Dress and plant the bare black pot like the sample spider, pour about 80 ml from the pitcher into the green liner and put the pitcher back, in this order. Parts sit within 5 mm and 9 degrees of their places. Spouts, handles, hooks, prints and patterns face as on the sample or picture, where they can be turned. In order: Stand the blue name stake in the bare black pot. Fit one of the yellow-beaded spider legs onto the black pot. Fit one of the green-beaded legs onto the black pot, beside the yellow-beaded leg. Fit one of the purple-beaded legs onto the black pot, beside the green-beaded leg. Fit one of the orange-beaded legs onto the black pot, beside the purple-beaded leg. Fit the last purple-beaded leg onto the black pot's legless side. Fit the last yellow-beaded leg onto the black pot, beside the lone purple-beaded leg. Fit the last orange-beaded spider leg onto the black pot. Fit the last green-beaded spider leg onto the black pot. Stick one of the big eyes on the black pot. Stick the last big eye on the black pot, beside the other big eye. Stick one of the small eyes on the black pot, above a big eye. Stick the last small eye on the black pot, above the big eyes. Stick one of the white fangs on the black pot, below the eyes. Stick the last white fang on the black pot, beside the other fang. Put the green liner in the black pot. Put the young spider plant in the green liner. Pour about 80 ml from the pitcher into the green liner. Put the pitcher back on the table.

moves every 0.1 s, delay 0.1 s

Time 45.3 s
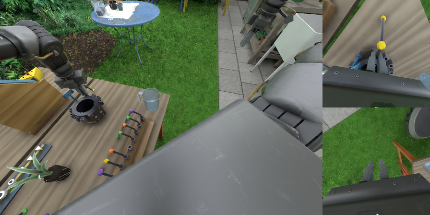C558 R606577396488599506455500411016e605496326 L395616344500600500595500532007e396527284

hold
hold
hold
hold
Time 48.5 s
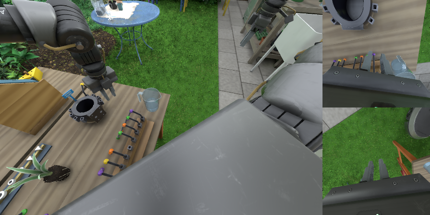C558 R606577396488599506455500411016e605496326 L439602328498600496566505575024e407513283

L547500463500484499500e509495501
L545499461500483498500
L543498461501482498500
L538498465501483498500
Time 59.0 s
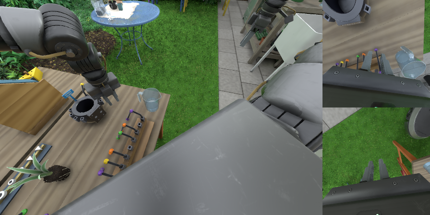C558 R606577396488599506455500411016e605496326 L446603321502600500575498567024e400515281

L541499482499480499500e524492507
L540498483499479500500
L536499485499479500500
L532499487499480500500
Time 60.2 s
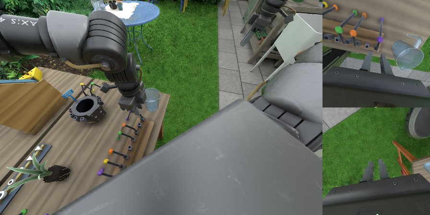C558 R606577396488599506455500411016e605496326 L475603309503600499527500596024e418515288

hold
hold
L501506500
L501513499
L501523499
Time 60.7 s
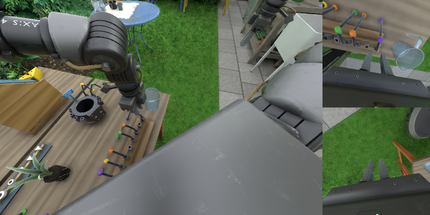C558 R606577396488599506455500411016e605496326 L475604309503600499527500596024e418516288

L501528500
L501526500
L501519500
L500510500501499499500
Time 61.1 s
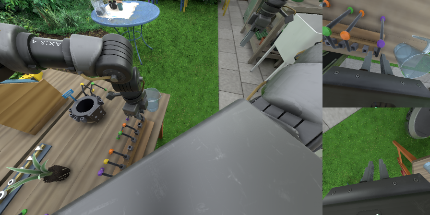C558 R606577396488599506455500411016e605496326 L475613309503600499528500596024e419522291

hold
hold
L500500499
L500500500500500500476
hold
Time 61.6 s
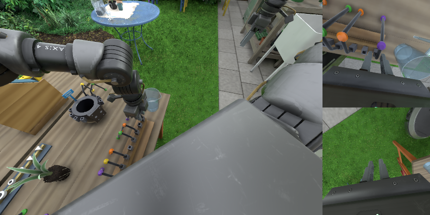C558 R606577396488599506455500411016e605496326 L475615309504600500527499596024e418525291

hold
hold
hold
hold
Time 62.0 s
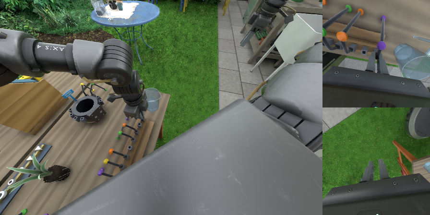C558 R606577396488599506455500411016e605496326 L475615309504600500527499596007e418525291

L500499499
L500494499
L500488500
L499482500
L499481500500501500500
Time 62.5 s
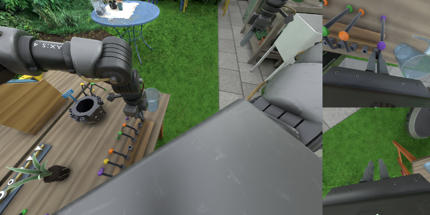C558 R606577396488599506455500411016e605496326 L475613309504600499527499596007e418523291

L495485500500504500500
L491490502500508500500
L486493504500512500500e491491494
L482494506501516500500e488491493
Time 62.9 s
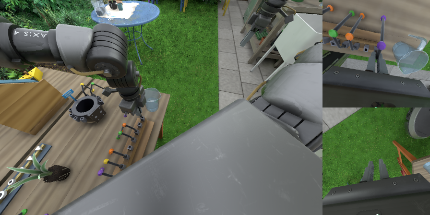C558 R606577396488599506455500411016e605496326 L473607310504600499532499595007e416519289

L479494507502519499500e485490491
L478494507502520499500
L476495509501521499500
L474495511501521500500
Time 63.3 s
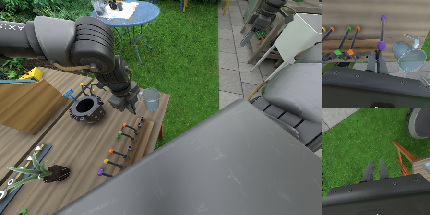C558 R606577396488599506455500411016e605496326 L466605312505600500553497585007e411515286

L472496513501521500500
L472496513502521500500
L471497514502521500500
L471498516502521500500
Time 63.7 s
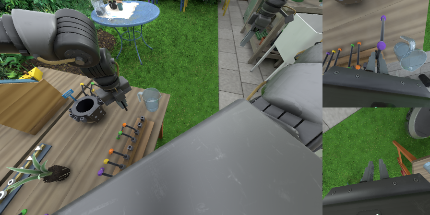C558 R606577396488599506455500411016e605495326 L456603317505600500575496566007e405513282

L471499517502521501500
L472499517501521501500
L472500517501521501500
L472500518501521501500
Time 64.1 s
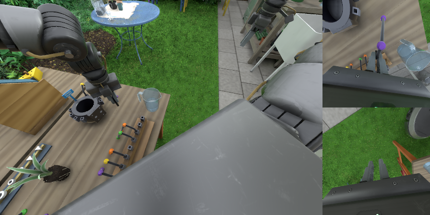C558 R606576396488599506455500411016e605495326 L444603323505600501591496542007e401512280

L472501518502521501500
L473501517502522501500e500496498
L474502516501522501500e502496499
L475502516501521501500
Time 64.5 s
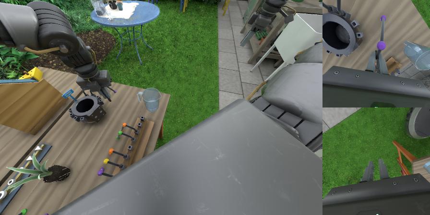C558 R606576396488599506455500411016e605495326 L435603329504600501598496518007e400511279

L476502515501521501500
L477502514501521501500
L478502512501521501500
L479502511501521501500
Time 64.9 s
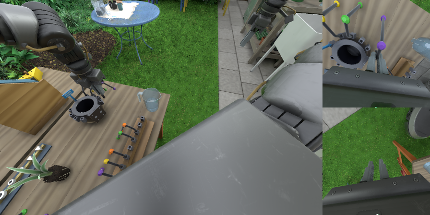C558 R606577396488599506455500411016e605496326 L424604336503600501599497486007e401511280

L481502509500521502500
L482502508500521502500e503505504
L484502506500519502500e500506503
L486503504500516501500e498506502
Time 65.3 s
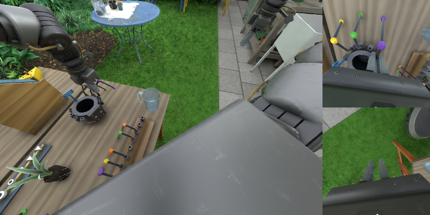C558 R606577396488599506455500411016e605496326 L417605340501600500592499462007e403512281

L490502502500511501500e498505502
L493502501500508501500e498506502
hold
L499501500
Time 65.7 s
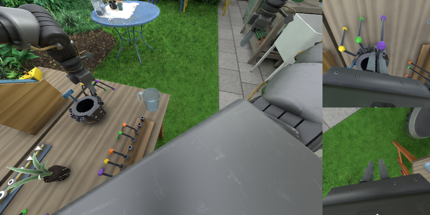C558 R606577396488599506455500411016e605496326 L412606341500600500582500443007e402514282

hold
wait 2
L500504500500501499500
L501508500
L501512500
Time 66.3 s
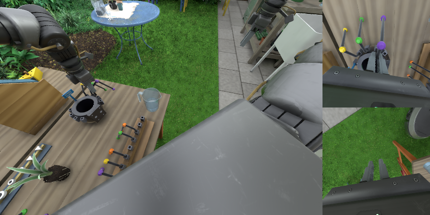C558 R606577396488599506455500411016e605496326 L412606341500600500582500442007e402515282

L501513500
L500515500
L500516500
L500516500
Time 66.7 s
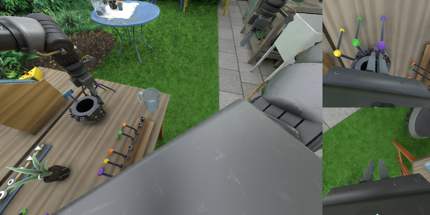C558 R606577396488599506455500411016e605496326 L412611341500600500581500442007e401518283

L500514500
L500510500
hold
hold
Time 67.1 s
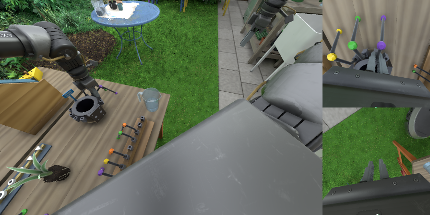C558 R606577396488599506455500411016e605496326 L412615341500600500581500442007e401521284

hold
hold
hold
hold
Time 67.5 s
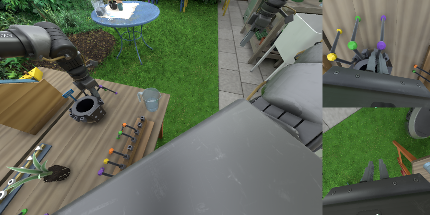C558 R606577396488599506455500411016e605496326 L412615342500600500581500442007e401521284

L500504500499500499511
hold
hold
L500504500500500500500
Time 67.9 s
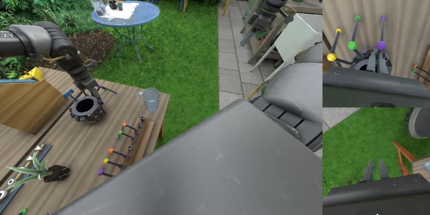C558 R606576396488599506455500411016e605496326 L412615342501600500581499442007e401521284

hold
hold
hold
hold
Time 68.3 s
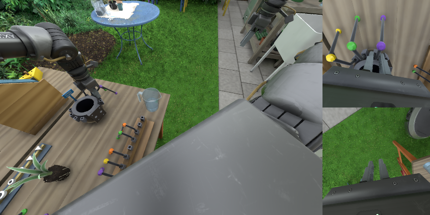C558 R606576396488599506455500411016e605496326 L412616341500600500581499442017e401521284

L500497499
L500491499
L500486500
L500482500500499500500
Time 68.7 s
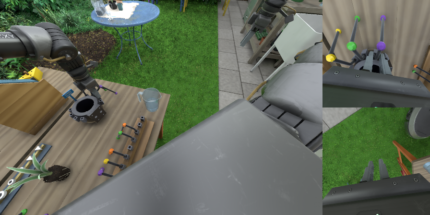C558 R606576396488599506455500411016e605495326 L412615341501600500581499442018e401521284

L501483498500498500500
L503486495500494500500
L505490492500490500500
L507494489500485500500
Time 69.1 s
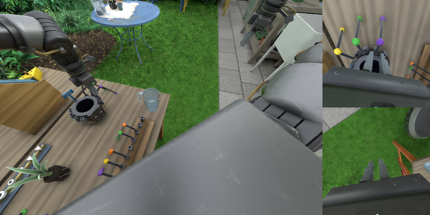C558 R606577396488599506455500411016e605495326 L413609341500600500583500444018e401516282

L510495487501482500506
L512495484501480500500
L514494482501480500500
L516495481500479500500
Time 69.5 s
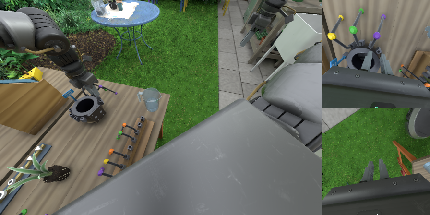C558 R606577396488599506455500411016e605495326 L416607337500600501592500462024e397515279

L518495480500479499500
L520495479500479499500
L522495479500479499500
L524496478500479500500
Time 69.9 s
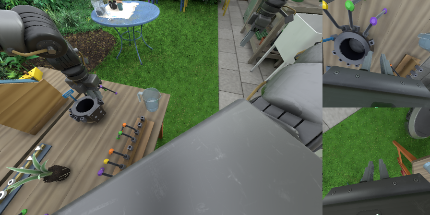C558 R606577396488599506455500411016e605496326 L423605328501600502600500492024e393514276

L525496477499479500500
L526496476499479499500
L528496477499479499500
L528496477500479499500e506495501
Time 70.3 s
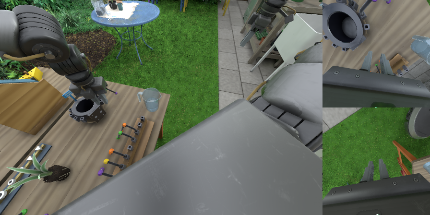C558 R606577396488599506455500411016e605496326 L432603321500600502599500517024e393514276

L529497478500479499500e511489501
L528497478499479499500e512490502
L529498478499479499500
L529498478499479499500
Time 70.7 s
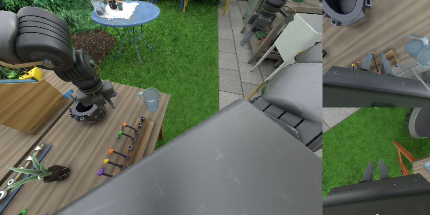C558 R606576396488599506455500411016e605495326 L444601311501600502588498547024e396510276

L527499479499479499500
L527499480499479499500
L525500481499479499500
L524501482498479499500
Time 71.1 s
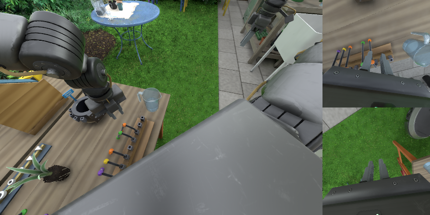C558 R606576396488599506455500411016e605495326 L454601303501600501574498567024e401511279

L522501484498479499500
L520501486498479499500
L518502487499480499500
L515502488499482499500
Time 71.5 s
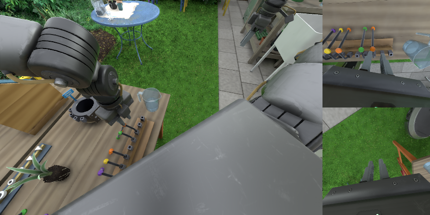C558 R606576396488599506455500411016e605495326 L464601296502600500549499587024e406511282

L512502490499485500500
L509502493499489500500
L506502496499494500500e506499502
hold
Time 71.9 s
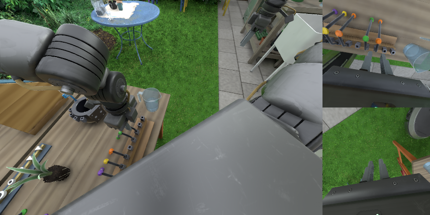C558 R606576396488599506455500411016e605495326 L469602292503600499530500596024e410513284

L500500499500499500500
hold
hold
L500500500
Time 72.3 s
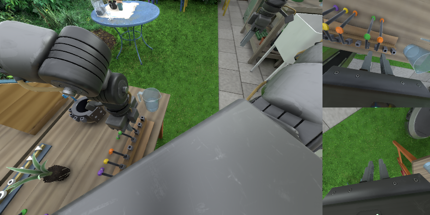C558 R606576396488599506455500411016e605495326 L470602292503600499527500596024e410512284

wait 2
L501506500
L502513500500500499500
L502523500
L501528500
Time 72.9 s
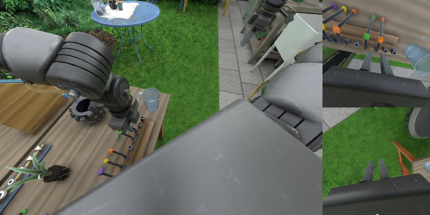C558 R606576396488599506455500411016e605495326 L470605292504600499527500596024e411514285

L501526500
L500519500
L500510500
hold
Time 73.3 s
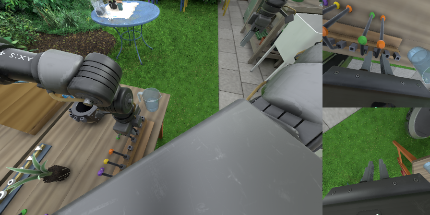C558 R606576396488599506455500411016e605495326 L470615292504600499527500596024e412522288

hold
hold
L500500500500500500476
hold
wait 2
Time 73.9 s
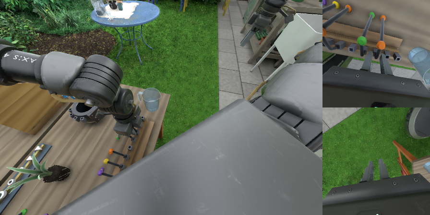C558 R606576396488599506455500411016e605495326 L471615292504600499527500596016e412523289

hold
hold
L500496500
L500490500
L500484500
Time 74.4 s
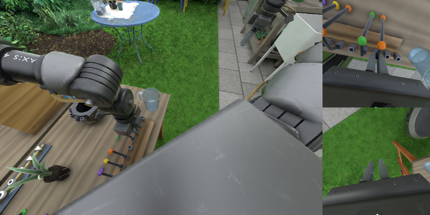C558 R606576396488599506455500411016e605495326 L471615292504600499527500596007e412522289

L500482499500501500500
L499485500500503500500
L497491501500506500500
L495495503500510500500
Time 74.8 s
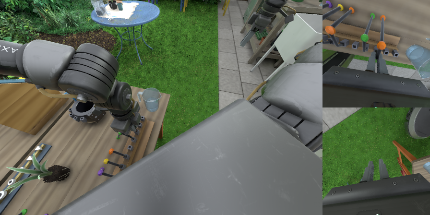C558 R606576396488599506455500411016e605495326 L471609292504600499529500596007e411518287

L493497505500515500500
L491498506500518500500e494495496
L490499506501520500500e494495496
L490499506501521500500e494496496
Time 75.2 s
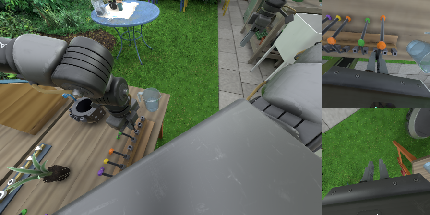C558 R606576396488599506455500411016e605495326 L468607294504600498545500589007e409516285

L489499508501521500500e493498496
L488499509500521500500e492498496
L487500510500521500500e492498496
L485500511501522500500
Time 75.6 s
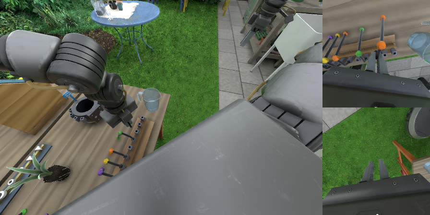C558 R606577396488599506455500411016e605496326 L464607297503600498569499573007e406515284

L485500513501521500500
L484499513501521500500
L483499514501521500500
L482499515501522500500
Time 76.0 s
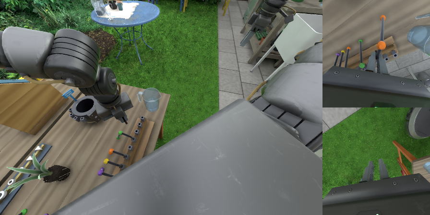C558 R606577396488599506455500411016e605496326 L458607302503600498587499550007e403515282

L481500516501522500500
L481500516501522500500
L480500517501521500500
L480500517501521501500
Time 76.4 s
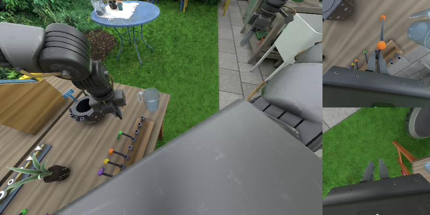C558 R606577396488599506455500411016e605496326 L451607308502600498597498523007e400514280

L479500517501521501500
L479500517501522500500e498495496
L479500518501522500500
L479499518501521500500
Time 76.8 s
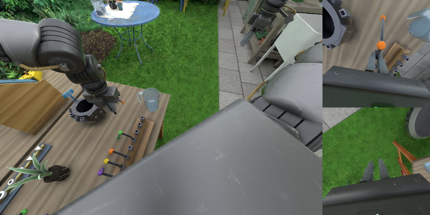C558 R606577396488599506455500411016e605496326 L444607313501600499600499498007e398513279

L479499518501521500500
L479499518500521500500
L479499517500522501500
L480499517501522501500
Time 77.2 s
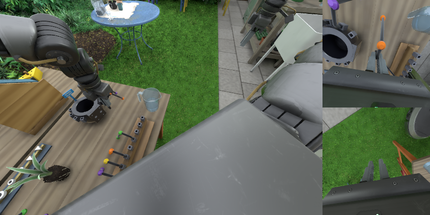C558 R606576396488599506455500411016e605495326 L435607322501600499594498466007e397512278

L480499515501521500500
L481499514501521500500
L482498514501521500500
L483498513501522501500
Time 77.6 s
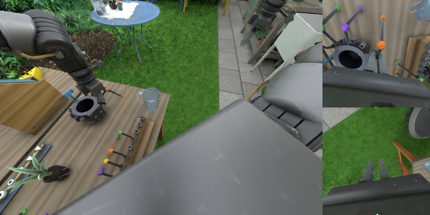C558 R606576396488599506455500411016e605495326 L427606328501600499580499440007e398511278

L484499512500522500500
L487499510500520500500
L488499508500518500500
L490499506501514500500
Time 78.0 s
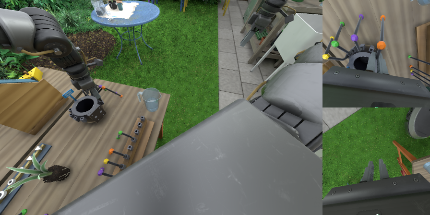C558 R606576396488599506455500411016e605495326 L421606332500600500562499422007e399511278

L492500504501510500500
L496500502500506500500
L498500501
hold
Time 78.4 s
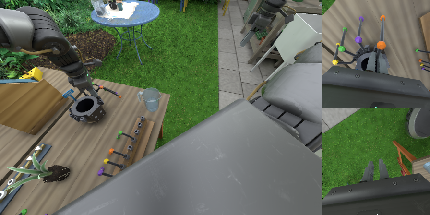C558 R606576396488599506455500411016e605495326 L418606334500600500547500411007e400510279

hold
L500500500
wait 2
L501504500
L502508500
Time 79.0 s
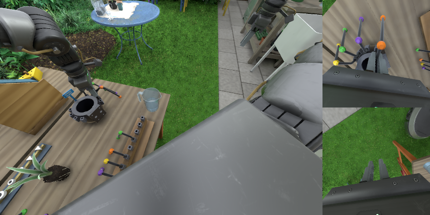C558 R606576396488599506455500411016e605495326 L418606335500600500546500411007e400510279

L501512499
L500514499
L500515499
L500516500
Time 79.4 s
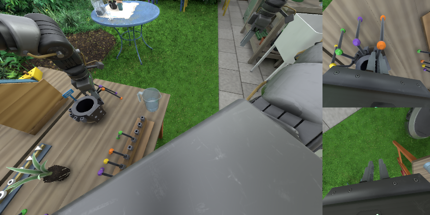C558 R606576396488599506455500411016e605495326 L418610335500600500546500411007e400513280

L500516500
L500514500
L500509500
hold
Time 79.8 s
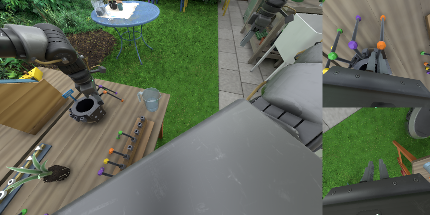C558 R606576396488599506455500411016e605495326 L418615335500600500546500411007e399516281

hold
hold
hold
hold
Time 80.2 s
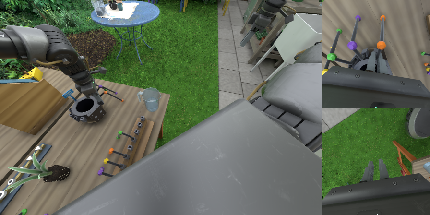C558 R606576396488599506455500411016e605495326 L418615335500600500546500411007e399517281

hold
hold
L500504500500500500511
hold
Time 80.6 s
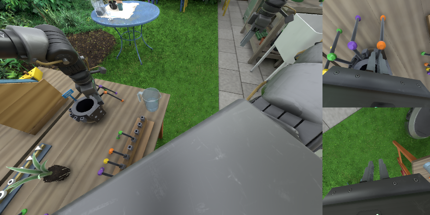C558 R606576396488599506455500411016e605495326 L418615335500600500546500411007e399516281

hold
hold
L500497500
L500492499
